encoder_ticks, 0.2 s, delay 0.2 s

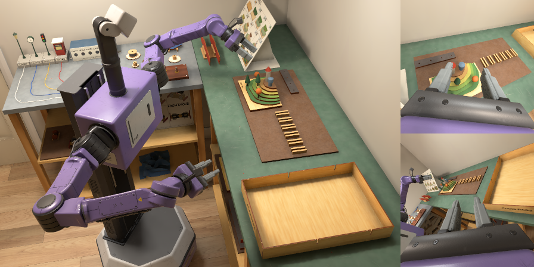R joints 129 81 63 110 141 59 -52, 504 -215 1115, 32 90 -30, 81 -42 -40, 30. L joints 104 123 103 123 78 69 -19, 414 532 1084, 83 0 -56, 0 -100 -1, 60. Torso joints 670. Base. Camera 854 -1019 2053, -32 67 -67, 93 37 -6
3521,2972,2763,3294,3653,2716,1460,30,3227,3449,3218,3446,2934,2828,1834,60,670,0,0,2048

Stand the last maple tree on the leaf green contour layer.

3523,2971,2764,3293,3652,2718,1463,30,3211,3426,3273,3389,2957,2876,1787,60,668,0,0,2048
